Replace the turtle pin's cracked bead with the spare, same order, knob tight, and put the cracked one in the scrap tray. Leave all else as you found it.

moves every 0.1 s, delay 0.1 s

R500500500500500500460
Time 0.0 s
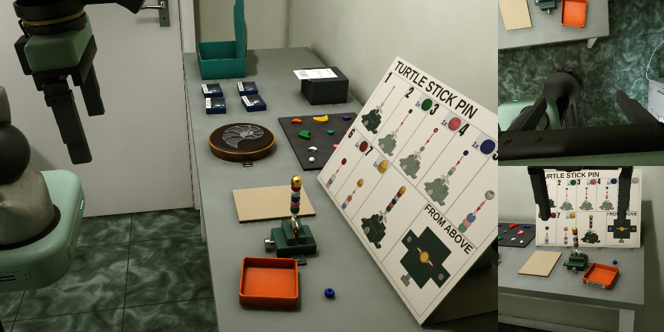C530 R453566381508600504514503401110e381511439

R505501503500499500460
R514503508500496500460
R524506514499493500461
R532507519498490501500
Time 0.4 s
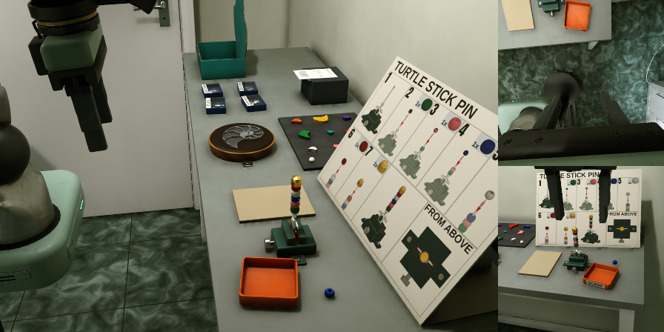C530 R457567383508600505518503402046e383511439

R539508523498486501500
R543509525498483500500
R543509526498481500500
R542509526498480501500
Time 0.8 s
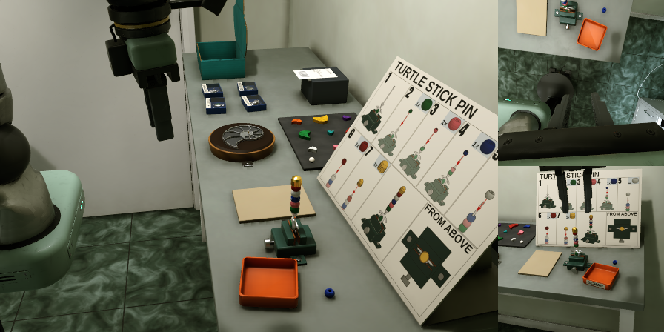C530 R475571393506600503540500408032e392511439

R543510525499479501500
R543511525499479501500
R542512525498479501500
R542514525498479501500
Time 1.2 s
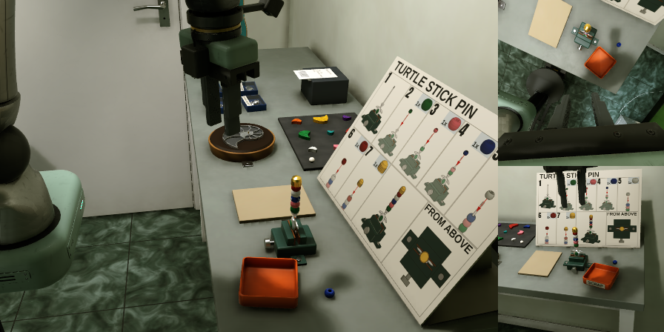C530 R494575405503600502567499426032e407513439

R541516525499479500500
R541519524499481500500
R536522521499484501500
R530526518500486501500
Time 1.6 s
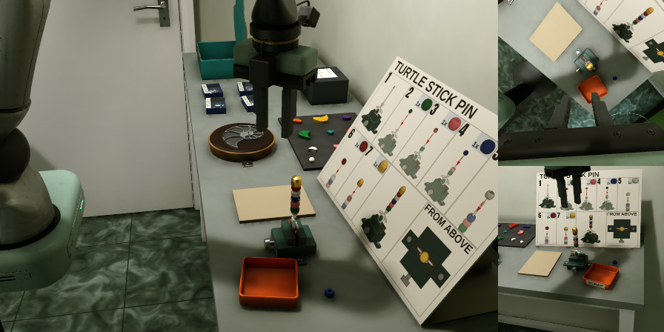C530 R512583416501600500587499450032e423519440

R521526513500489500500
R512523507500493500500
R505516503500496500500
R502508500
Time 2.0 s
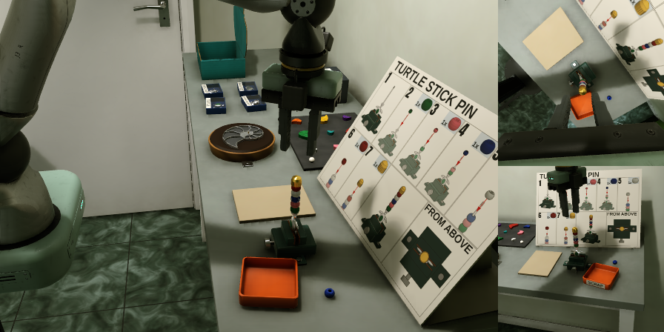C530 R520594421500600500593500463032e433524441

R500502500
R500501500
hold
hold
R500501500500502500496
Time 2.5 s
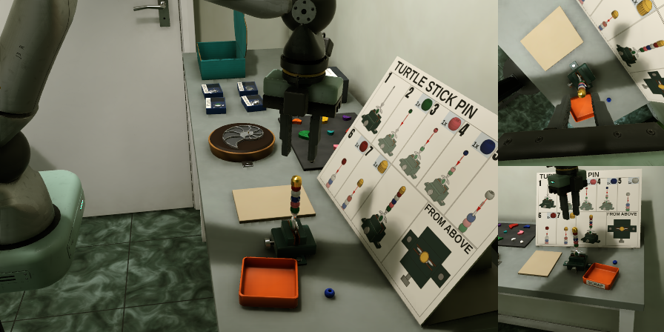C530 R521595421500600500593500464032e433524441

R499506498500517500500
R499512496500533500500
R499516496500544500500
R499518496499550500500
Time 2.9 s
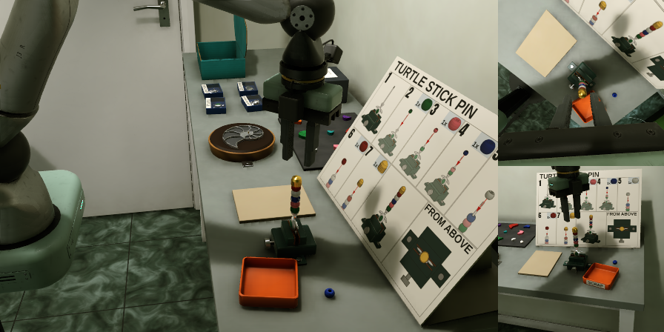C530 R520598420500600500581500441028e434524442

R499517497499548500500
R500514499500542500500
R499509500500527500500
R500504500500512500500
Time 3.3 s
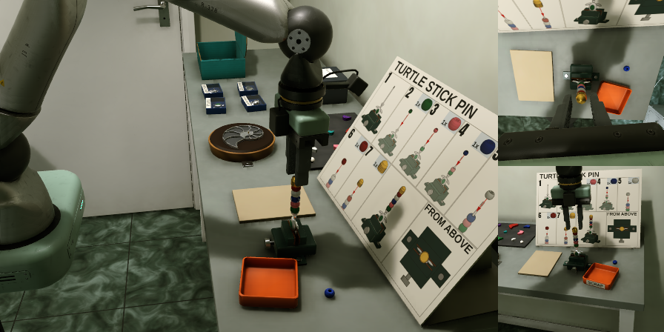C530 R520605418500600500522500402028e436526445

R500501500500504500500
R500501500500501500500
hold
hold
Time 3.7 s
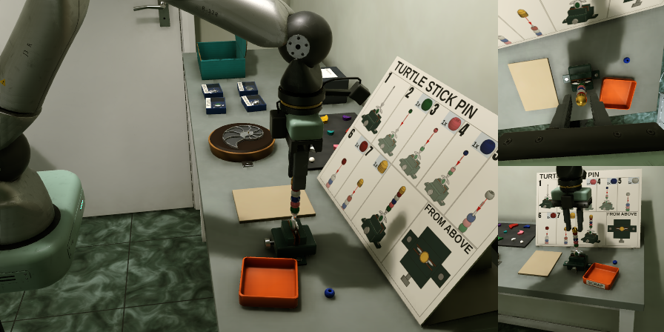C530 R520607419500600500510500401028e436526446

hold
R500501500500500500483
hold
hold
hold
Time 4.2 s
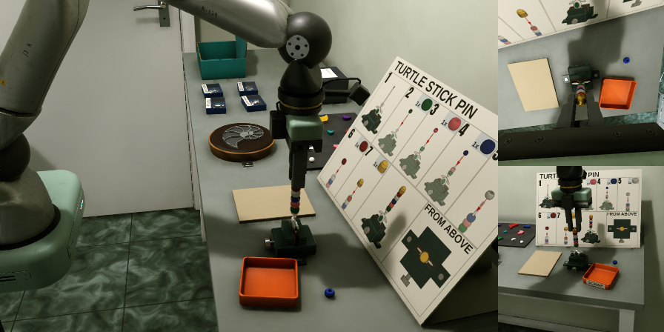C530 R520607418500600500510500401016e436526446

R500501500500496500494
R500501500500477500500
R500501500500457500500
R500501500500448500500
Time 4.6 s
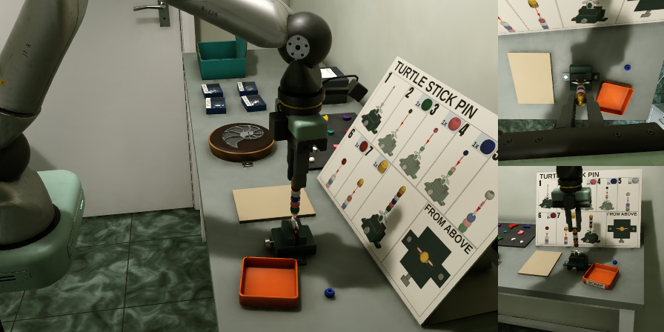C530 R520607418500600500534500406016e436526445

R500501500500447500500
R500501500500447500500
R500501500500446500500
R500501500500446500500
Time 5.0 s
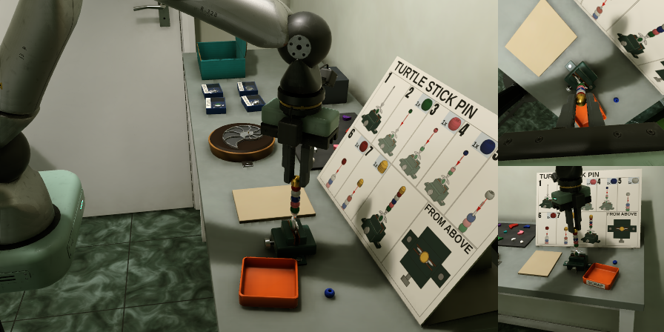C530 R520607418500600500592500461016e435525441

R500501500500446500500
R500501500500447500500
R500501500500447500500
R500501500500446500500
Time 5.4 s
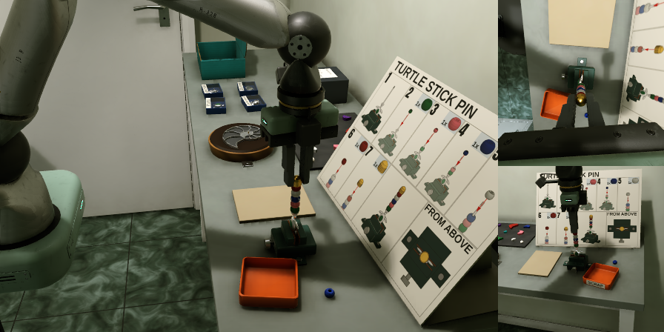C530 R520607418500600500591500541016e434525437

R500501500500447501500e499501487
R500501500500447501500
R500501500501447500500
R500501501501447500500
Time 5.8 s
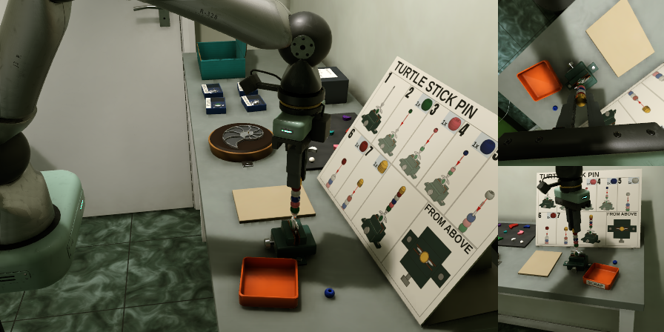C530 R520607418500600500531500595016e433525432

R500501501500447500500
R500501501500446500500
R500501501500446500500
R500501501500447500500
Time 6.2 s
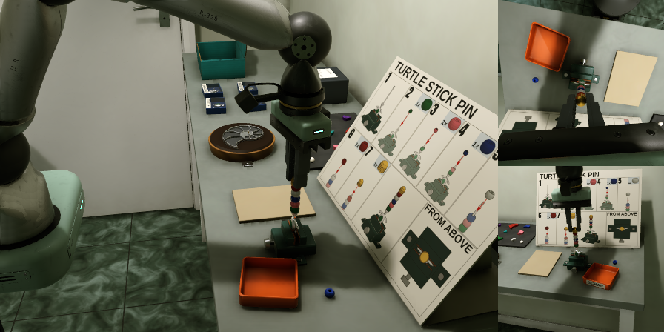C530 R520607418500600500451500587016e433525428

R500501501500447500500
R500501501500447500500
R500501501501447500500
R500501501501447500500
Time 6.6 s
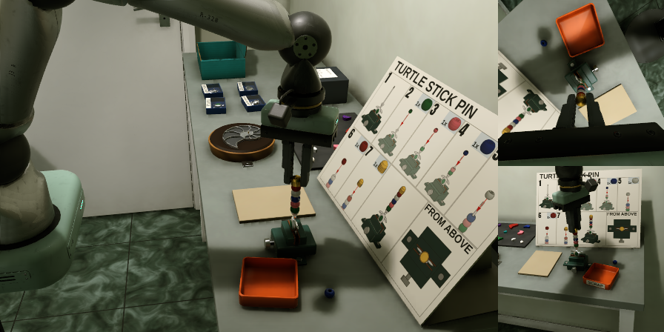C530 R520607418500600500403500524016e432526424

R500501501500447500500
R500501501500447500500
R500501501500447500500e500504485
R500501501500446500500
